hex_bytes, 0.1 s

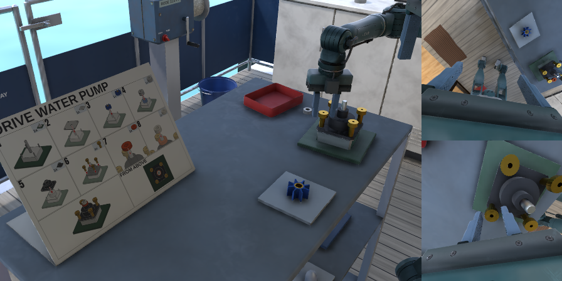R 318 545 1029, 0 100 0, 100 0 -3, 38. L 335 242 614, 0 100 0, -9 0 100, 110. Base. Camera 1510, 0 53 85, 100 -1 0

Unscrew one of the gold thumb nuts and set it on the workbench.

80080080080480288EDB1800800800800800800000800800800
